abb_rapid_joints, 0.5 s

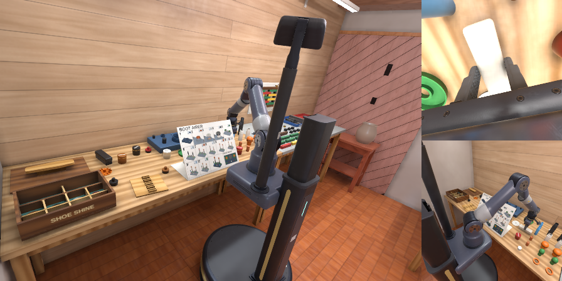R joints 23 55 75 1 50 -116, 539 -200 51, 0 1 -100, -100 -4 0, 42. Torso joints 505. Base. Camera -536 917 688, 69 -61 -39, -61 -78 12
MoveAbsJ [22.8,55.2,75.0,0.6,49.9,-115.5], vmax, fine, tool0;
g_MoveTo 41.8;
Set_torso [505.1];
Set_base [0.0,0.0,0.0];

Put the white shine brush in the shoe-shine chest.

MoveAbsJ [22.8,52.6,75.0,0.6,52.6,-115.4], vmax, fine, tool0;
g_MoveTo 33.7;
Set_base [0.1,-0.1,0.0];
